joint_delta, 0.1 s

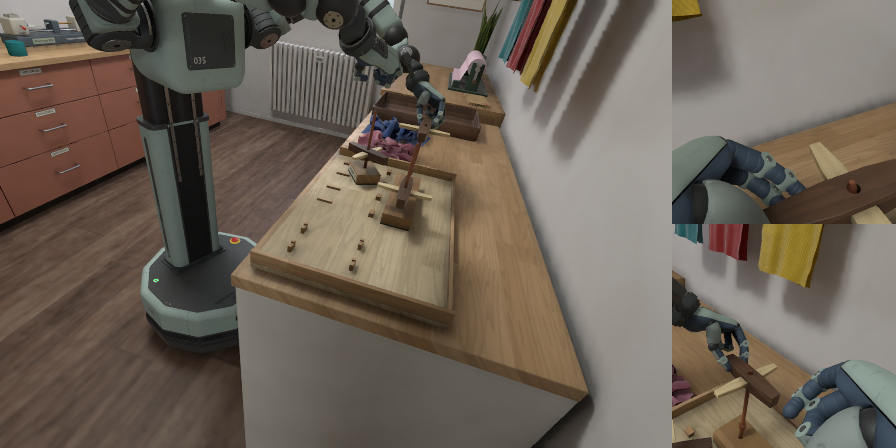R joints 123 7 41 61 -14 -46 -5, 586 73 1111, -37 47 -80, 75 66 4, 18, tips 14 18 91, 14 61 92, 5 36 62, -8 34 55. L joints 138 36 3 92 -11 -4 8, 632 301 998, 25 -61 -75, -92 -40 1, 17, tips 11 -24 104, 21 -53 106, 3 -53 105, -8 -36 47. Torso joints 710. Base. Camera 968 -562 1255, -46 69 -57, 77 62 12

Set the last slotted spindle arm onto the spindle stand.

R500500500500500500500501t500500500i500500500m500500500r500500500 L495501501500498504498485t504474490i497516494m501512494r500500500 B500500500
